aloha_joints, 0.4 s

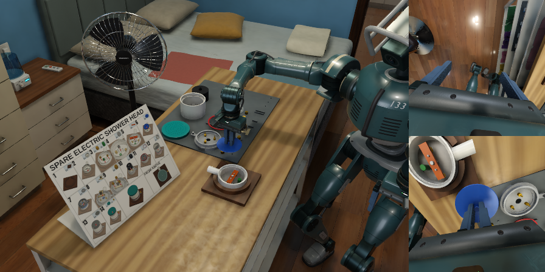R joints 85 65 -83 99 -91 94 14, 457 -354 899, -1 0 -100, 34 -94 0, 11. L joints 135 52 -123 102 -64 90 -125, 436 276 1037, 1 0 -100, 22 -98 0, 110. Torso joints 325. Base. Camera 1212 490 1802, -47 -63 -61, -80 60 0
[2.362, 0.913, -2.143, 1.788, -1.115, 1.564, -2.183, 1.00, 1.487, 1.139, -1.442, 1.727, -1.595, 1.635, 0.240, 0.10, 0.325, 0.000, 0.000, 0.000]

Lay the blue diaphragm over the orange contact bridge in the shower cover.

[2.362, 0.913, -2.143, 1.788, -1.115, 1.564, -2.183, 1.00, 1.484, 0.849, -1.442, 1.543, -1.629, 1.636, 0.343, 0.00, 0.325, 0.000, 0.000, 0.000]
